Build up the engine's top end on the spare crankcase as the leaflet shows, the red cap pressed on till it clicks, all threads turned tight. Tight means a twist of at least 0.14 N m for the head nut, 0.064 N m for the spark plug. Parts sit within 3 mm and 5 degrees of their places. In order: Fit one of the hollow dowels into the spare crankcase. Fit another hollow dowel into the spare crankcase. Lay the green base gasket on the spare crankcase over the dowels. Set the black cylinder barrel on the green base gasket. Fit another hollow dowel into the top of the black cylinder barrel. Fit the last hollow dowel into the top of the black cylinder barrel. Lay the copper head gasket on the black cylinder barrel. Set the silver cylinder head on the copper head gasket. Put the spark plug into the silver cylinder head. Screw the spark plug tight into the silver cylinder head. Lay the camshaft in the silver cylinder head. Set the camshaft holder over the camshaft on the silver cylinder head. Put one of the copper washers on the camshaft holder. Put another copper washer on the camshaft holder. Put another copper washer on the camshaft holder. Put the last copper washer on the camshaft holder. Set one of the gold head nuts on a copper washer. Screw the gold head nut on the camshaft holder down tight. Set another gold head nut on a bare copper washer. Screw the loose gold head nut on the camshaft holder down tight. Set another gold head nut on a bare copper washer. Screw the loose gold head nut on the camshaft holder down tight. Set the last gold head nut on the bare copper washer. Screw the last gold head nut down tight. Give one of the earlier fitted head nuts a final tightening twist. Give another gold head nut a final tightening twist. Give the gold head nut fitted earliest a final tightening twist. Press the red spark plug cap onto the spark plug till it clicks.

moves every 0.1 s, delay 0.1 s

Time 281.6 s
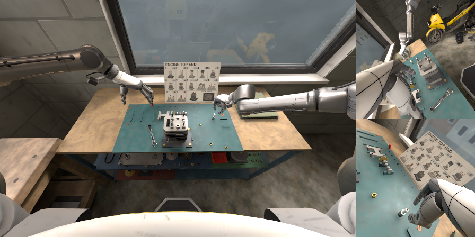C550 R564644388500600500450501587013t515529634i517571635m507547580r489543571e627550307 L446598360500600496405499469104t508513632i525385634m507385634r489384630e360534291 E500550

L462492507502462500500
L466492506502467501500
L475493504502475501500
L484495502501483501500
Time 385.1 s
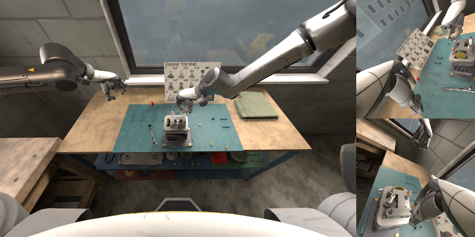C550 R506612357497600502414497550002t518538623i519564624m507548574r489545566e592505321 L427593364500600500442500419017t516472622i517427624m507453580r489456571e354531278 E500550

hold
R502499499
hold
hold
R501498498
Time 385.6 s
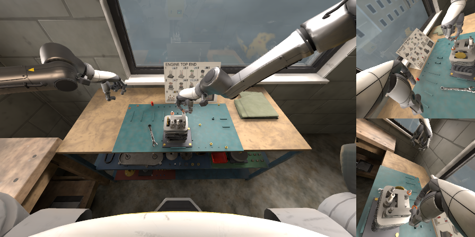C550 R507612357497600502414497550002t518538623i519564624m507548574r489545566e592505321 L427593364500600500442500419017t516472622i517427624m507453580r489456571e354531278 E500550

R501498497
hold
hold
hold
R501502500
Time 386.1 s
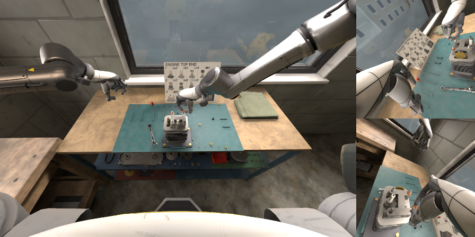C550 R507611357497600502414497550002t518538623i519564624m507548574r489545566e592505321 L427593364500600500442500419017t516472622i517427624m507453580r489456571e354531278 E500550

R501504500
R501506499
R501507499
R501508499
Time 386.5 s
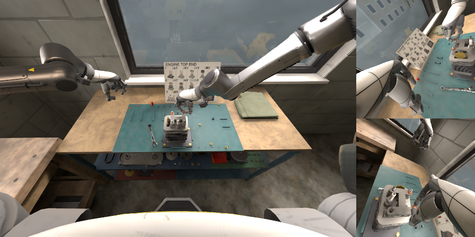C550 R507614357497600502414497550002t518538623i519564624m507548574r489545566e592507322 L427593364500600500442500419017t516472622i517427624m507453580r489456571e354531278 E500550

R501508499
R501505499
hold
hold
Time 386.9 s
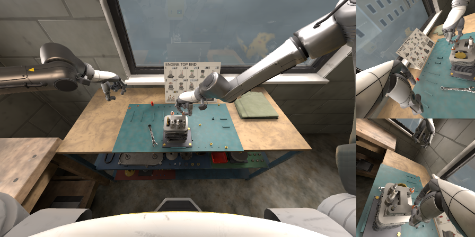C550 R507616357497600502414497550002t518538622i519564624m507548574r489545566e592509323 L427593364500600500442500419017t516472622i517427624m507453580r489456571e354531278 E500550

Rt500502499i501498499
Rt500499500i500499500
Ri500501500
Rt500499500
Rt500498500i500502500
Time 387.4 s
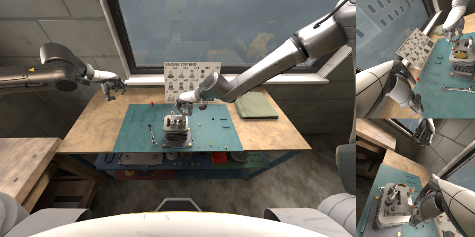C550 R507616357497600502414497550002t517537622i519564624m507548574r489545566e592509323 L427593364500600500442500419017t516472622i517427624m507453580r489456571e354531278 E500550

Ri500502500
Rt499493500i499505500
Rt499491500i499506500m500500503r500499503
Rt498490500m500499504r500499504
Rm500500505r500499504
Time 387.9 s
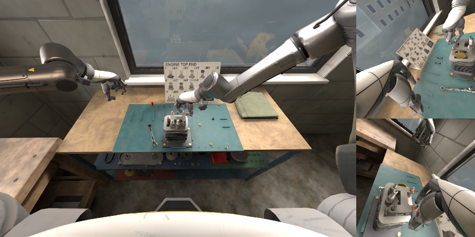C550 R507616357497600502414497550014t516529622i518571624m507547576r489544568e592509323 L427593364500600500442500419017t516472622i517427624m507453580r489456571e354531278 E500550

R501495499t500499500
R501488499t500503500
R501483499r500500501
R501481499
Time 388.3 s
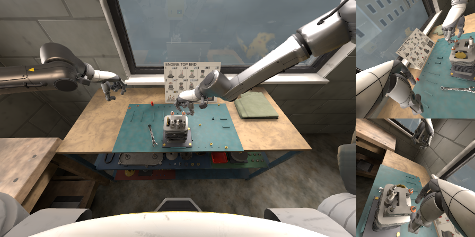C550 R507613357497600502414497550015t516529622i518572624m507547579r489544571e592506321 L427593364500600500442500419017t516472622i517427624m507453580r489456571e354531278 E500550

R501485498
Rm500500501
R501498499
hold
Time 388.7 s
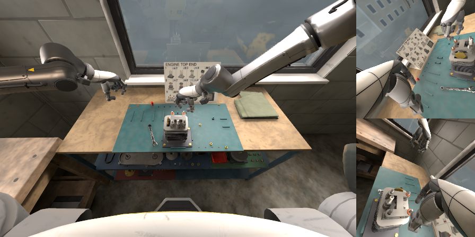C550 R507609357497600502414497550014t516529622i518572624m507547580r489544571e592503320 L427593364500600500442500419017t516472622i517427624m507453580r489456571e354531278 E500550

hold
R501492499
R501483498
R501472498
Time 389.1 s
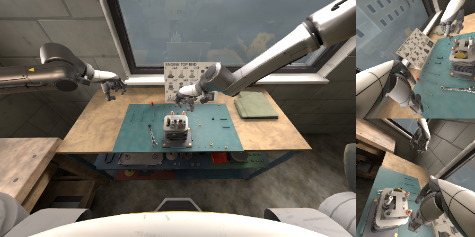C550 R507606357497600502414497550014t516530622i518572624m507547580r489544571e592500318 L427593364500600500442500419017t516472622i517427624m507453580r489456571e354531278 E500550

R501466499
R501470499
R501479499
R501489499
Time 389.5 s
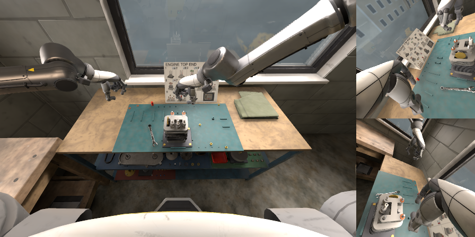C550 R507594357497600502414497550014t516530622i518572624m507547580r489544571e591491313 L427593364500600500442500419017t516472622i517427624m507453580r489456571e354531278 E500550

hold
R501499499
hold
hold
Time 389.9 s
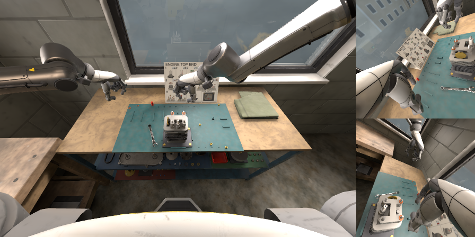C550 R506593357497600502414497550014t516530622i518572624m507547580r489544571e591490312 L427593364500600500442500419017t516472622i517427624m507453580r489456571e354531278 E500550

R500499499500500501500
R496498500501500503500
R491496502502500506500
R487494505502501508500
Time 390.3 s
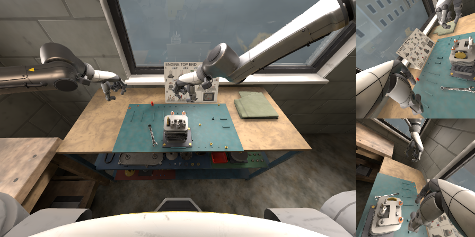C550 R504592358493600503414492550014t516530622i518572624m507547580r489544571e593492313 L427593364500600500442500419017t516472622i517427624m507453580r489456571e354531278 E500550

R486491508503502510500
R486488511504504512500e521533509
R490486515505506513500e527539508
R497485519505508512500e530545506
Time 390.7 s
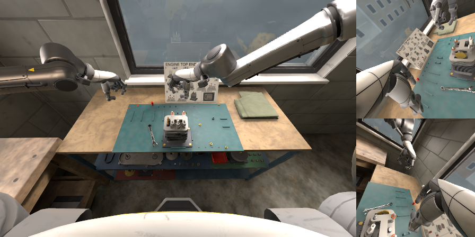C550 R497588363478597508419477554014t516530622i518572624m507547580r489544571e601504316 L427593364500600500442500419017t516472622i517427624m507453580r489456571e354531278 E500550

R507485522505510511500e533549502
R518487524504512509500e536551497
R530489526503514507500e537552492
R542493524501515504500e536551487
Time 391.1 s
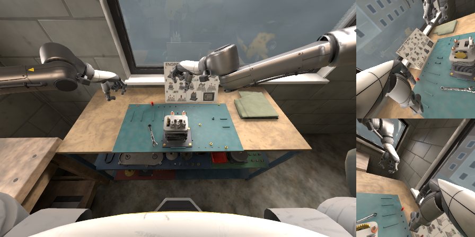C550 R503582374468593518433465565014t516530622i518572624m507547580r489544571e615522315 L427593364500600500442500419017t516472622i517427624m507453580r489456571e354531278 E500550

R553499520500514501500e536548481
R561505514498513497500e536546476
R565509506497512495500e531539473
R567512498495510493500e530533469
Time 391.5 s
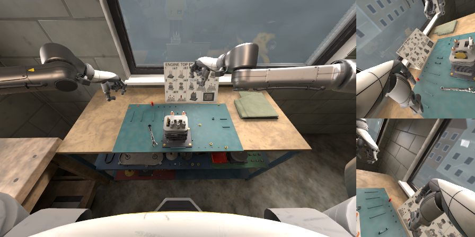C550 R527584381474594520446468578014t516530622i518572624m507547580r489544571e630540304 L427594364500600500442500419017t516472622i517427624m507453580r489456571e353531278 E500550

R566514490493507491500e527528468
R562514484492504490500e524522469
R557512479492501490500e519518470
R550511476492499490500e516512473
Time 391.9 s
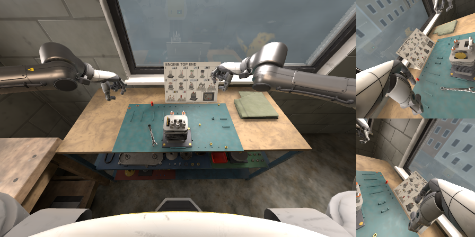C550 R554590376487598512448483584014t516530622i518572624m507547580r489544571e641550290 L427594364500600500442500419017t516472622i517427624m507453580r489456571e353531278 E500550

R542509475493498491500e513509476 Le501502503
R534507477493498493500e510506480
R527504480494498494500e508504483
R519503484495497495500e505503489
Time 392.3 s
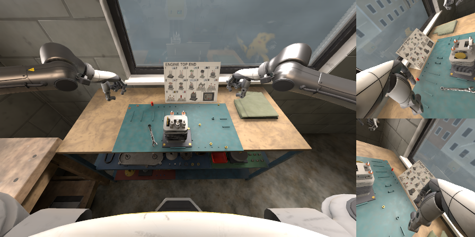C550 R569592366497600503445496583014t516530622i518572624m507547580r489544571e646552280 L427593364500600500442500419017t516472622i517427624m507453580r489456571e353531278 E500550

R511501489e502503495
R505500494498499498500
hold
hold
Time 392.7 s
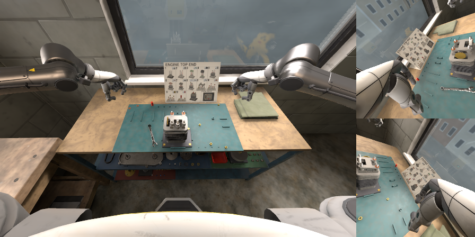C550 R573593363500600500443500582014t516530622i518572624m507547580r489544571e647552278 L427594364500600500442500419017t516472622i517427624m507453580r489456571e353531279 E500550

hold
hold
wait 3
L499504504500496500500t500499500i500501500
L498511509501491500500t500497499i500503499m500500499r500500499
